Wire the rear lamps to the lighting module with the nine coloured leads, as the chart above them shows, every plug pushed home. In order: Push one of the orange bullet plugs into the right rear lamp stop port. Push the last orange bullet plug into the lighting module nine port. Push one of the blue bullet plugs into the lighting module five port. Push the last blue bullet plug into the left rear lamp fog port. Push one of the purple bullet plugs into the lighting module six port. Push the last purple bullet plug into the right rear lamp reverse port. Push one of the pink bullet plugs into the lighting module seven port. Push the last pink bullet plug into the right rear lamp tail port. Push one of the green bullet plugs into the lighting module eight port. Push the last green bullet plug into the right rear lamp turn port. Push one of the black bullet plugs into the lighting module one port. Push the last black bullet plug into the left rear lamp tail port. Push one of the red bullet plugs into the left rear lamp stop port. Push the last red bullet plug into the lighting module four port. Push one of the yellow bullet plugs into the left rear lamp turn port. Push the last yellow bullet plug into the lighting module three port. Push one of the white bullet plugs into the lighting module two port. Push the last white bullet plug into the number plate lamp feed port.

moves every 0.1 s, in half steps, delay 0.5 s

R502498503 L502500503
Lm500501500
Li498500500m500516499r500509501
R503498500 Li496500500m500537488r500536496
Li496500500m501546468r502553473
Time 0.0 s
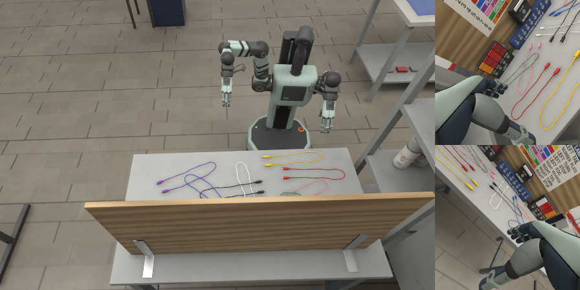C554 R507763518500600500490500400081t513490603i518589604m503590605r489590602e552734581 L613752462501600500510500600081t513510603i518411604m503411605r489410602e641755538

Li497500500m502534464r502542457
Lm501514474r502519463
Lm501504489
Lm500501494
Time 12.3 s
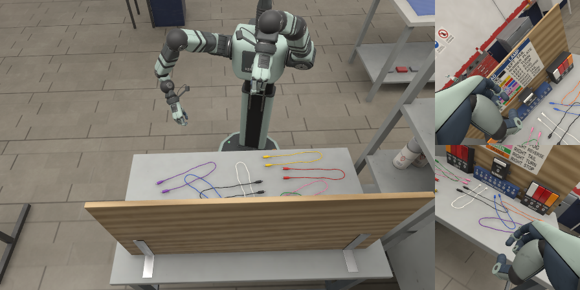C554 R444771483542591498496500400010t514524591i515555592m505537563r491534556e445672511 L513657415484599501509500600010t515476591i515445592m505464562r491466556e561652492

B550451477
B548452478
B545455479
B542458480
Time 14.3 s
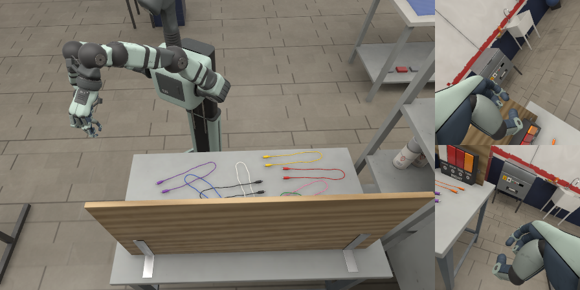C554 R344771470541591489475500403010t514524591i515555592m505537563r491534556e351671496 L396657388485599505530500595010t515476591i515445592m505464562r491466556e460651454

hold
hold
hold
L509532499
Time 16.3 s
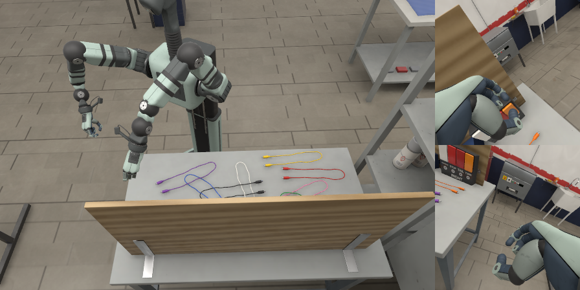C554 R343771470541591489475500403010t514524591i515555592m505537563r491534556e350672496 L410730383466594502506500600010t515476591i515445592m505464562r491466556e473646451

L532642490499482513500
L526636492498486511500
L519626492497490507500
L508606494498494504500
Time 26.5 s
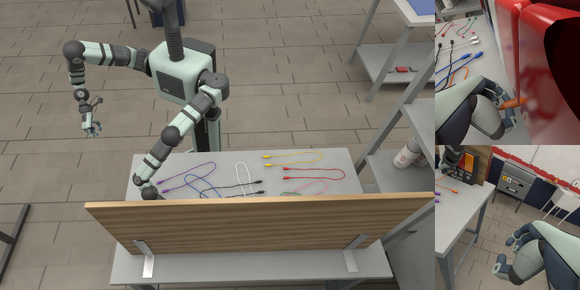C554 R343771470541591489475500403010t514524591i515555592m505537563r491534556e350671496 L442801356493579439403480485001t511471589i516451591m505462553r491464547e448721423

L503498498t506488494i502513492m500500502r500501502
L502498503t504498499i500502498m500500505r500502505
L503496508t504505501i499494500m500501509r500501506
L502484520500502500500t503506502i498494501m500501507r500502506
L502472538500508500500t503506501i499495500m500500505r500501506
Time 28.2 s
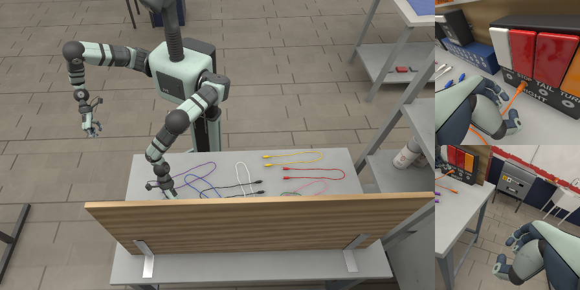C554 R343771470541591489475500403010t514524591i515555592m505537563r491534556e350671496 L436791372461581456416487552010t515477590i515445591m505463562r491466556e459691418

L470530531492568496500
L474536526492562496500
L480542517494546499500
L487544509497526500500
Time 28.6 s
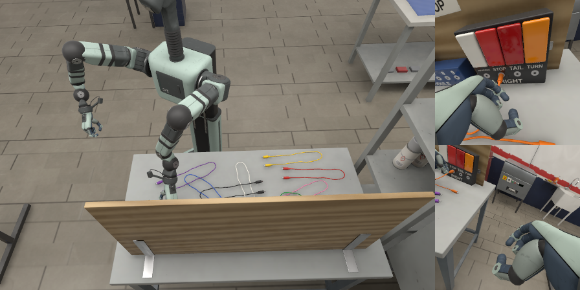C554 R343771470541591489475500403010t514524591i515555592m505537563r491534556e350671496 L429792381449584479453493588010t515476590i515445591m505463562r491466556e461687418

L495534503500510500500
hold
L501502502
hold
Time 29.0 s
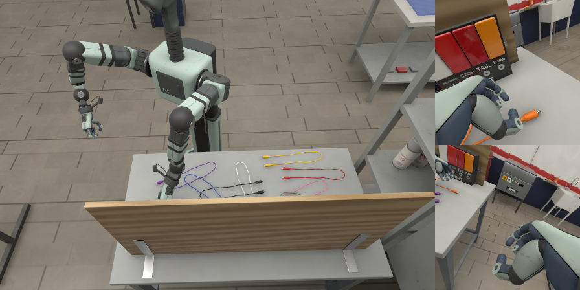C554 R344771470541591489475500403010t514524591i515555592m505537563r491534556e350671496 L422799388448586502504500600010t515476590i515445591m505463562r491466556e462691416

hold
hold
L500500500t500498500i500502500
L498504501500498500500t500498499i500502499r500500499
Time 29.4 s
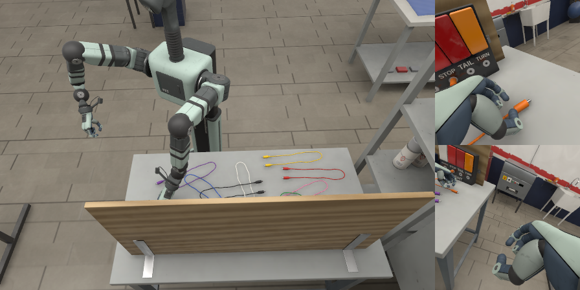C554 R343771470541591489475500403010t514524591i515555592m505537563r491534556e350671496 L420805389449586506512500599010t515476590i515445591m505463562r491466556e461695415

L496506501500494500500t500501500i500500501
L496508501500492500500t500499500i500501500
L493508500500492500500t500496498i501505498m500500499
L493508500500494500500t500501500i500501500m500501500
L494506502500494500500t500501500m499500500
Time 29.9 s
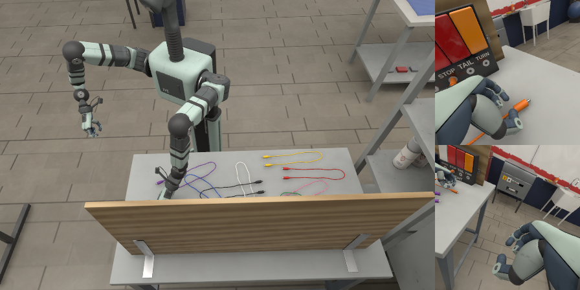C554 R344771470541591489475500403010t514524591i515555592m505537563r491534556e350671496 L420805389449586506512500599009t515476590i515445591m505463562r491466556e461696415

L498508501499494498500t500497499i500503499m500500499r500500499
L498508501t500501501i500501500m500499500r500500501
L500508500t500497500i500504499m500500499r500500499
L501508502t500501501i500498501m500500501r500500501
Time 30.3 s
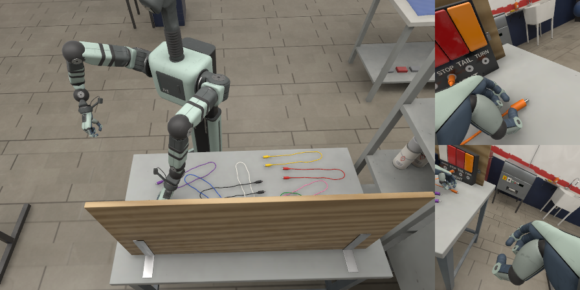C554 R344771470541591489475500403010t514524591i515555592m505537563r491534556e350671496 L419807389449586504507500600006t515474590i515447591m505463562r491466555e460697415

L503510500
L503510500
L500508500
L501508502
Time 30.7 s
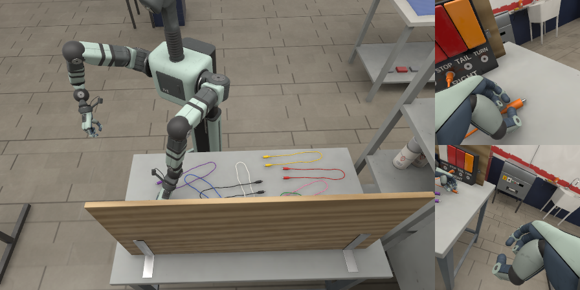C554 R343771470541591489475500403010t514524591i515555592m505537563r491534556e350671496 L417809389449586502503500600005t515474590i515449591m505463562r491467555e459700416

L501510502
L503498500
hold
hold
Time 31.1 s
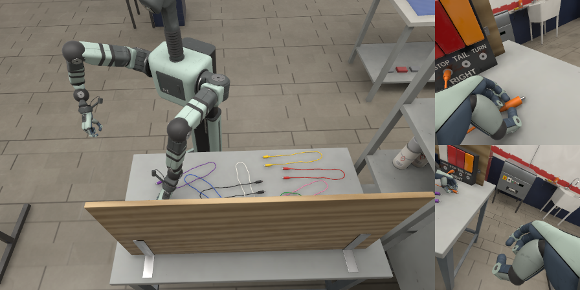C554 R344771470541591489475500403010t514524591i515555592m505537563r491534556e350671496 L417811389449586502504500600006t515474590i515448592m505463562r491467556e459702415

L502500503
hold
hold
hold
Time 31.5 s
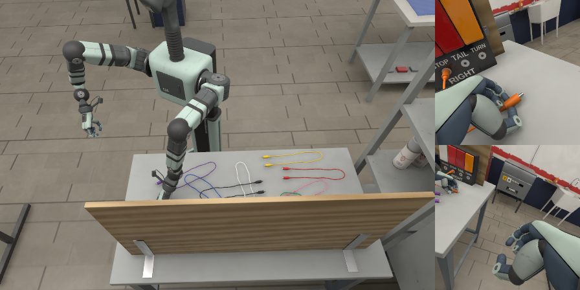C554 R344771470541591489475500403010t514524591i515555592m505537563r491534556e350671496 L417811389449586502504500600006t515474590i515447592m505463562r491466556e459702415

Lt500496500i500503500
Lt500495500i500505500
Lt500498500i500505500
Lt500498499i500502499
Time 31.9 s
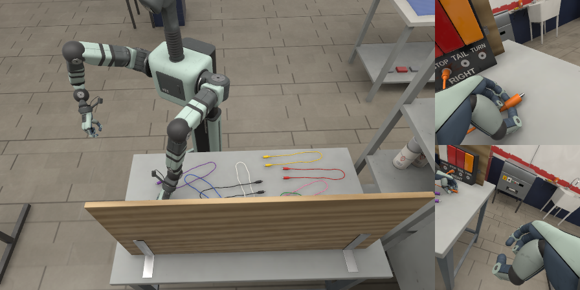C554 R344771470541591489475500403010t514524591i515555592m505537563r491534556e350671496 L417811389449586502504500600006t515474590i515447592m505463562r491466556e459702415

Lt501493496i502506496m500500498r500500498
Lt501487494i502511493m500500497
Lt501487494r500500497
Lt501492496i502508496m500500497
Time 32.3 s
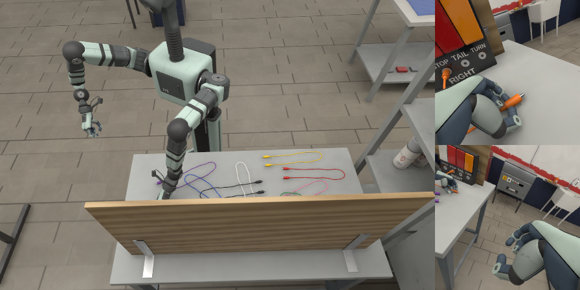C554 R344771470541591489475500403010t514524591i515555592m505537563r491534556e350671496 L417811389449586502504500600003t515472591i515449592m505463562r491466556e459702415

L503498500t501496498i501505498r500500498
Lm500500497r500500498
Lr500500498
Lm500500497r500500498
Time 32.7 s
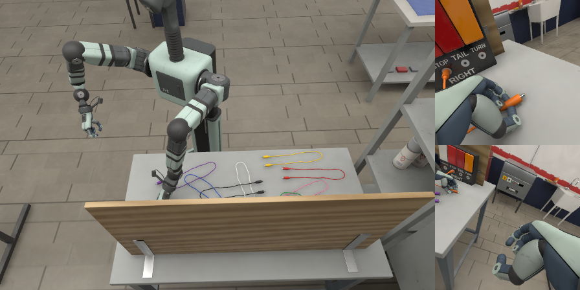C554 R343771470541591489475500403010t514524591i515555592m505537563r491534556e350671496 L417811389449586502504500600002t515471590i515450591m505463560r491466554e459702415

hold
L503486500t501492497i502507497m500500498r500499498
L501462502t501491496i502508496m500499498
L508432501501492502500r500499498
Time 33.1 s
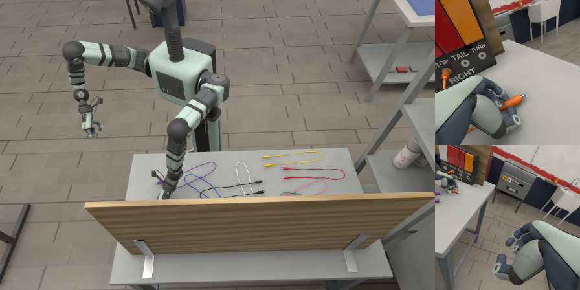C554 R344771470541591489475500403010t514524591i515555592m505537563r491534556e350671496 L417811389449586502504500600003t515472590i515450591m505463557r491466552e459702415

L520406501504476502500t501491496i500509495
L538394498507458503500r500499499
L555394495507446503500t502489495i502510494e527416520
L570404492508438504500t502487493i503512493r500499499e518426526
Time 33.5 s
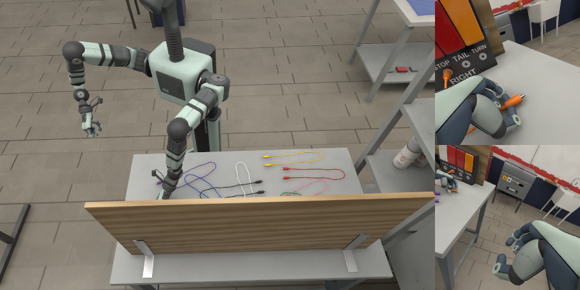C554 R343771470541591489475500403010t514524591i515555592m505537563r491534556e350671496 L417808389449586502503500600002t515471590i516450591m505463554r491466549e459699416

L579416491506434505500t502485492i502514492
L587432488506432505500t503484491i503515491
L596450487506432505500t503483490i504517489
L602476485506432505500t503482489
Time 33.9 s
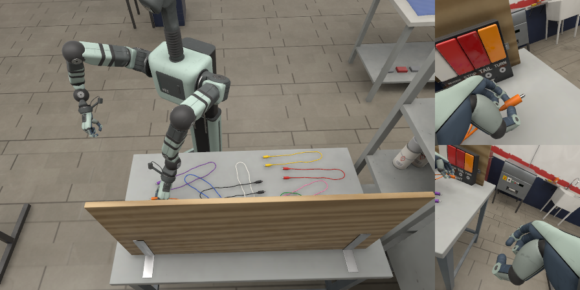C554 R344771470541591489475500403010t514524591i515555592m505537563r491534556e350671496 L422791388448585494483497598002t514471590i515450591m505462553r491465547e464686417

L605504485505430507500
L602530485503430508500t502484491i503516490
L596550484503432508500t502486493i503514492
L591564483503434508500t502490496i502510495m500500499
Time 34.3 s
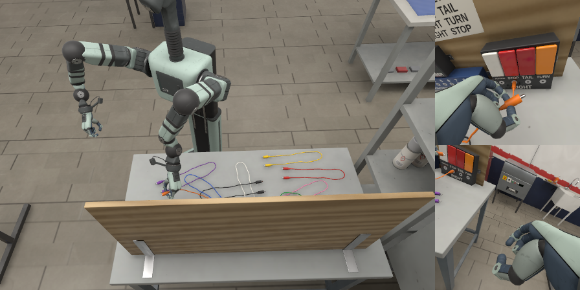C554 R343771470541591489475500403010t514524591i515555592m505537563r491534556e350671496 L439774385452584474441491580001t514471590i516451591m505462553r491464547e468672422

L589574481500436507500t501492497i501508496
L582578477499442506500
L568578472499454506500
L549570466498470504500
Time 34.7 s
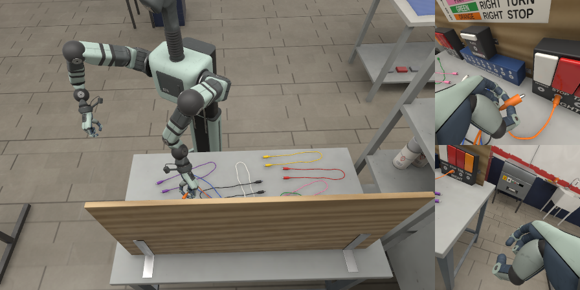C554 R344771470541591489475500403010t514524591i515555592m505537563r491534556e350671496 L462778381467582454409484538001t514470590i516451591m505462553r491464547e473674419

L526556464t502490495i502509495m500500501
L509536474t502488494i502511494
L502516489t502486492i502513492
Lt502490495i502509495
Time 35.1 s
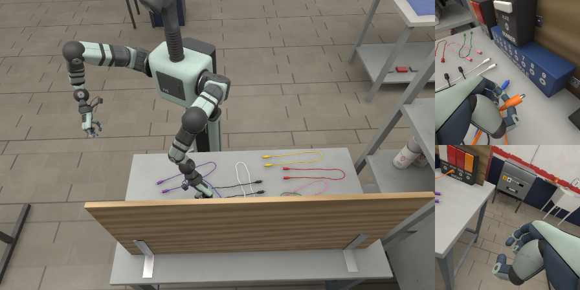C554 R344771470541591489475500403010t514524591i515555592m505537563r491534556e350671496 L479793375484581444402480498002t514471590i515450591m505462552r491464547e476689411

Lt501492496i501508496
hold
hold
hold
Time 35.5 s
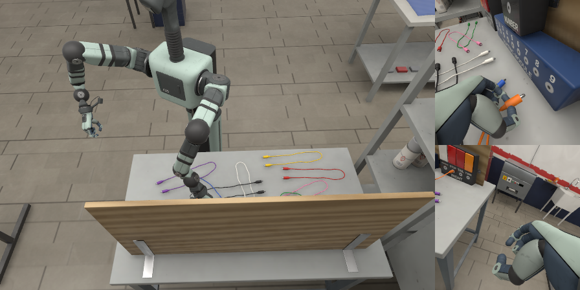C554 R344771470541591489475500403010t514524591i515555592m505537563r491534556e350671496 L482802370487581442402479493002t515471590i516450591m505462553r491464547e476697409

hold
L500498503
hold
hold
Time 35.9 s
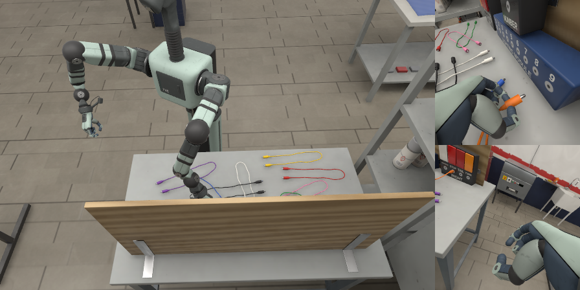C554 R344771470541591489475500403010t514524591i515555592m505537563r491534556e350671496 L482802370487581442402479493002t514471590i516450591m505462553r491464547e476697409

hold
L501500484504500502500
L501500467508500501500
L503498459508502501500
L504500463507502500500
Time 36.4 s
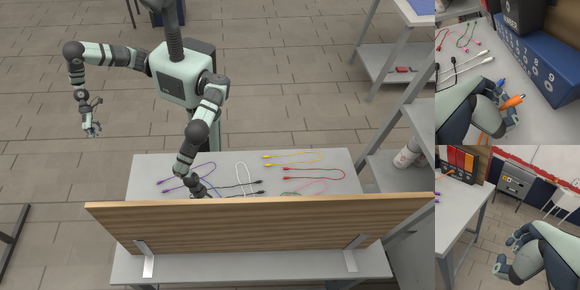C554 R344771470541591489475500403010t514524591i515555592m505537563r491534556e350671496 L482802370487580442402479493002t514471590i516450591m505462553r491464547e476697409

L504498471
L501498480
L501498487
L501500492
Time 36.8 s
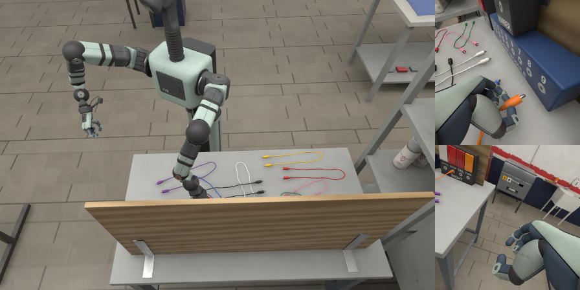C554 R344771470541591489475500403010t514524591i515555592m505537563r491534556e350671496 L482802365486583446403479493002t514471590i516450591m505462553r491464547e477697409

hold
L503498498
Lt502491496
Lt503490495i502509495
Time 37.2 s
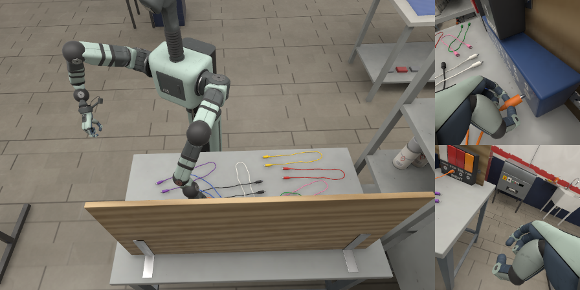C554 R344771470541591489475500403010t514524591i515555592m505537563r491534556e350671496 L482802360486584447402479493002t514471590i516450591m505462553r491464547e477698409

Lt503487493i502512493
L501496494498498501500t503485493i502514492
L500494490498496501500t503484491i501515490
L498492487496496501500t503483490i501517489
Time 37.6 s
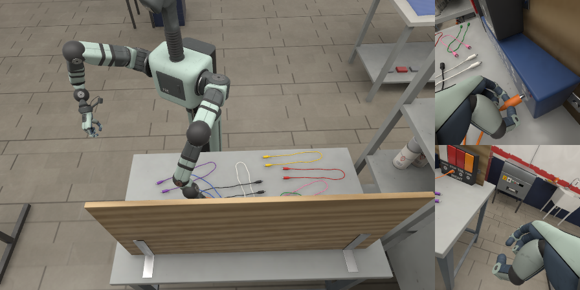C554 R344771470541591489475500403010t514524591i515555592m505537563r491534556e350671496 L482802359486584447402479493002t514471590i515450591m505462553r491464547e477699409

L499492484494496499500t505482489i503518488
L501494480492496499500
L501494477492496499500t505482490i504517489
L500496476493498500500
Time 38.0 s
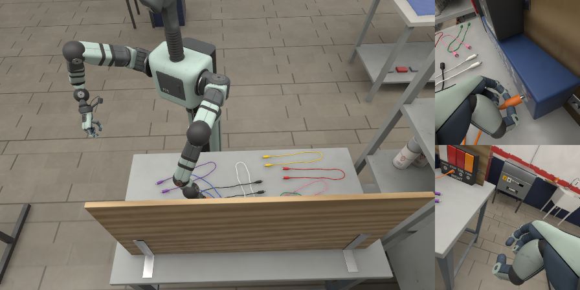C554 R344771470541591489475500403010t514524591i515555592m505537563r491534556e350671496 L482802359486584447403479492001t514470590i517450591m505462553r491464547e477699409

L500498476496498501500
L501496480496500501500t504482490i504518489
hold
L499496481
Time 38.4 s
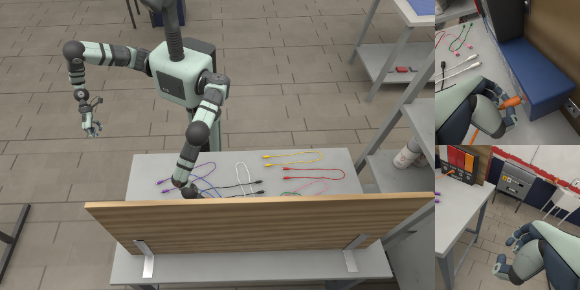C554 R343771470541591489475500403010t514524591i515555592m505537563r491534556e350671496 L482801357489582443403479489001t513470589i515450591m505462553r491464547e476700409

hold
hold
hold
L499498491t506484492i503516490r500500501
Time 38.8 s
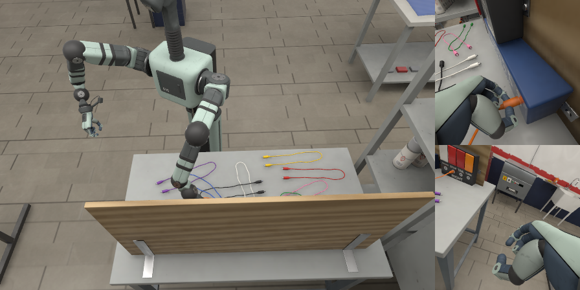C554 R344771470541591489475499403010t514524591i515555592m505537563r491534556e350671496 L482801356489581442403479489001t511470589i515450591m505462553r491464546e476701409

L500500500t505493496i502508495m500501504r500501504
L501502502t504503501i500498500m500502507r500502507
L500500507t503507502i499495501m500500505r500500506
L499494530t502507502i498495501m500500504r500501506
L501484553t501505501i499496500m500500503r500501505
L503450554502496496500t500502500i499499500m500500504r500501503
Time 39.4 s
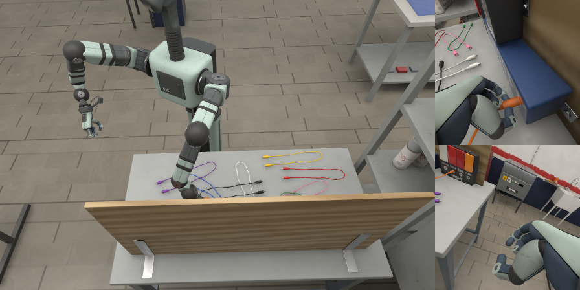C554 R344771470541591489475500403010t514524591i515555592m505537563r491534556e350671496 L482801356489581442403479489001t511470589i515450591m505462553r491464547e475701409

L504422541504492492500r501500500
L508418529504494492500t500499500i500501500m500500501r500500499
L515436521503496493500
L514466512502498496500
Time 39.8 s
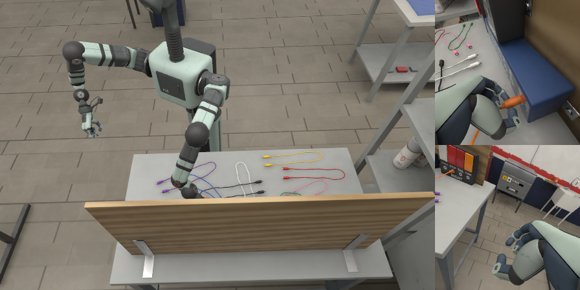C554 R343772469541591489475500403010t514524591i515555592m505537563r491534556e350671496 L482801360489580441403479490009t514476591i514445592m505463560r491466555e476698409

hold
L503498500
hold
B500500501
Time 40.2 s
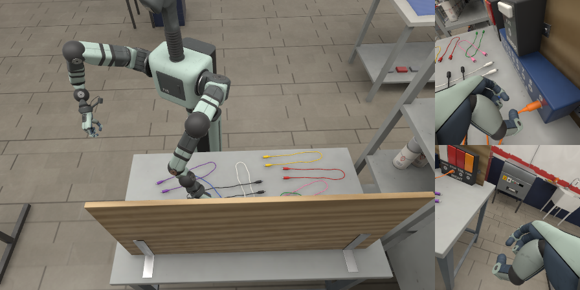C554 R344771470541591489475500403010t514524591i515555592m505537563r491534556e350671496 L483787367495582443402484486010t514477591i514444592m505464562r492466556e478685412

B501501510
B502502527
B503502545
B504503558
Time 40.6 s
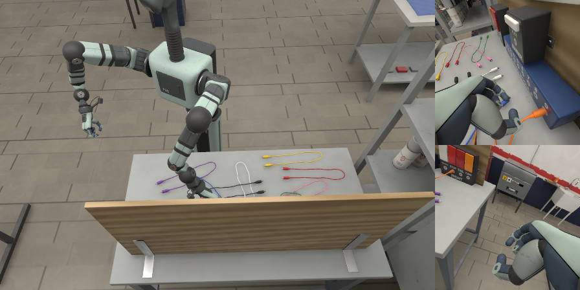C554 R344771470541591489475500403010t514524591i515555592m505537563r491534556e350671496 L484784368496582443402485485010t514476591i514444592m505464562r491466556e478684412

B505504564
B505504563
B504503554
B502502539
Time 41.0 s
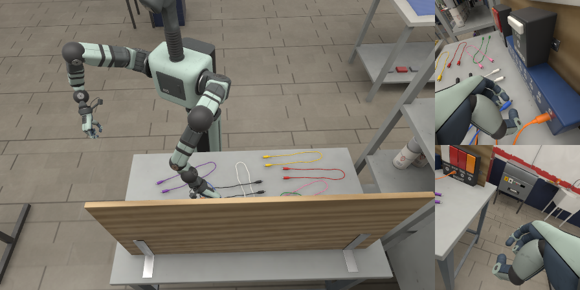C554 R346772464541591491479499402010t514524591i515555592m505537563r491534556e352671488 L491784370499582443403485480009t514476591i514445592m505464562r491466556e486684413

B501501520
hold
hold
hold
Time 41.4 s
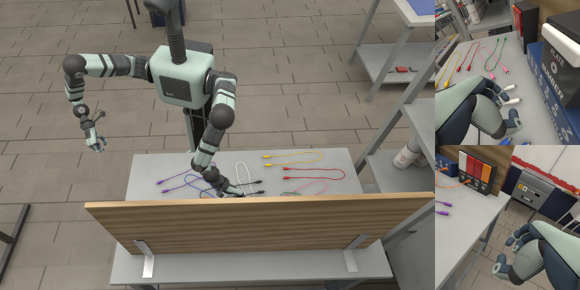C554 R359771442542591499497500400010t514524591i515555592m505537563r491534556e360671468 L519784375509582444408485463009t515476591i514445592m505464562r491466556e505684418

hold
hold
hold
hold
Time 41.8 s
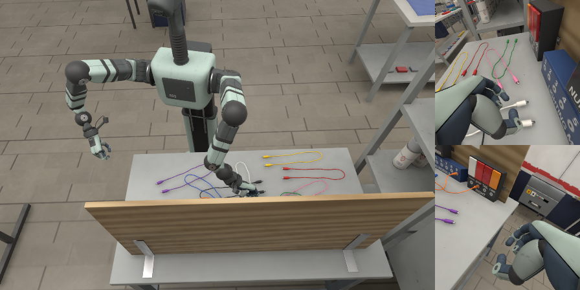C554 R363771437542591501502500400010t514524591i515555592m505537563r491534556e362671464 L527784379512582444410485458009t515476591i514445592m505464562r491466556e508684419

hold
L465510502502498499500
L427522500504496495500
L394532499509492489500
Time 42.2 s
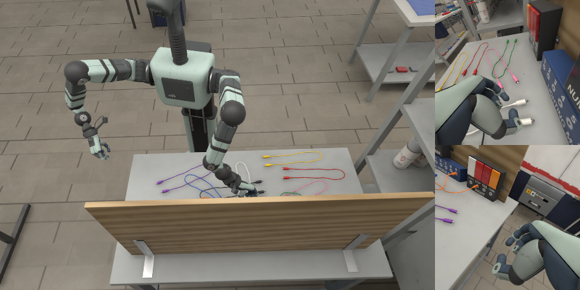C554 R363771437542591501502500400010t514524591i515555592m505537563r491534556e362671464 L526784378512582444410485458009t515476591i514445592m505464562r491466556e508684419

L383540497512490486500
L396554497514488488500
L423564495510490490500
L462562495505494494500
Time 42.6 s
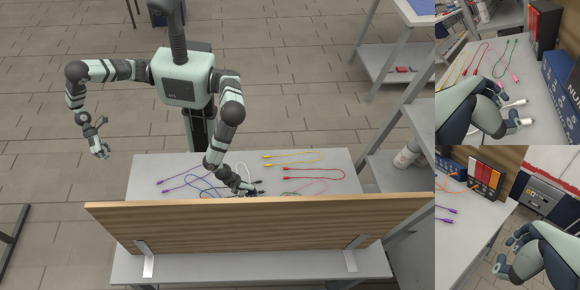C554 R363771437542591501502500400010t514524591i515555592m505537563r491534556e362671464 L522785378513583445411486458009t515476591i514445592m505464562r491466556e502687418

L489552495503498498500
L505530497
L504512499
hold
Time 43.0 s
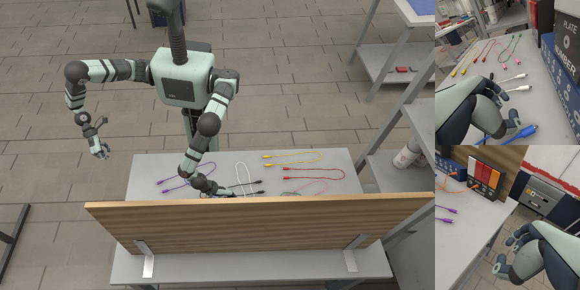C554 R363772437542591501502500400010t514524591i515555592m505537563r491534556e362671464 L500795377524585454413497450009t515476591i514445592m505464562r491466556e479706419

hold
hold
hold
L506498501
